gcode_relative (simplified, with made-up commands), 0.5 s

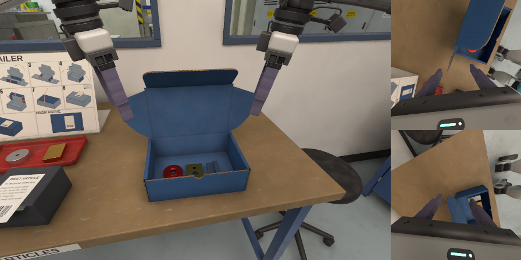R 596 -145 193, 8 14 -99, -95 31 -4, 88. L 539 197 200, 10 -10 -99, -79 -62 -2, 88. Base. Head 2 34. Camera 159 3 392, 83 3 -56, 3 -100 0

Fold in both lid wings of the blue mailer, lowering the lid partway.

T1 G91 G1 X-0.7 Y10.7 Z-7.6 A0.4 B0.1 C0.0 S47.7
T2 G91 G1 X-1.0 Y-9.1 Z-12.5 A0.0 B-1.1 C0.1 S47.6
